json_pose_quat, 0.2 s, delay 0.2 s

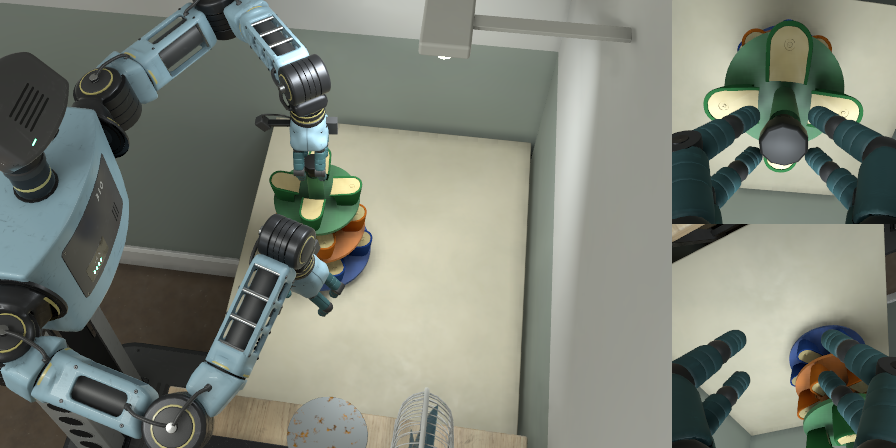R 464 3 259, 6 16 -99, -93 36 0, 55, tips 19 -36 131, 19 36 131, -19 36 131, -19 -36 131. L 430 240 307, 0 0 -100, -11 99 0, 35, tips 19 25 131, 19 -26 131, -19 -26 131, -19 25 131. Base. Camera 671 -664 1537, -12 53 -84, 99 16 -4
{"right": {"position": [0.464, 0.003, 0.259], "rotation": [0.070, -0.565, 0.821, 0.047], "gripper": 0.055, "thumb": [0.019, -0.036, 0.131], "index": [0.019, 0.036, 0.131], "middle": [-0.019, 0.036, 0.131], "ring": [-0.019, -0.036, 0.131]}, "left": {"position": [0.430, 0.240, 0.307], "rotation": [0.000, -0.055, 0.998, 0.000], "gripper": 0.035, "thumb": [0.019, 0.025, 0.131], "index": [0.019, -0.026, 0.131], "middle": [-0.019, -0.026, 0.131], "ring": [-0.019, 0.025, 0.131]}, "base": [0.000, 0.000, 0.000]}

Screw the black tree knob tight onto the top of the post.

{"right": {"position": [0.464, 0.002, 0.259], "gripper": 0.056}, "left": {"rotation": [0.000, -0.054, 0.999, 0.000], "gripper": 0.007, "thumb": [0.019, 0.015, 0.129], "index": [0.019, -0.012, 0.128], "middle": [-0.019, -0.012, 0.128], "ring": [-0.019, 0.013, 0.128]}}
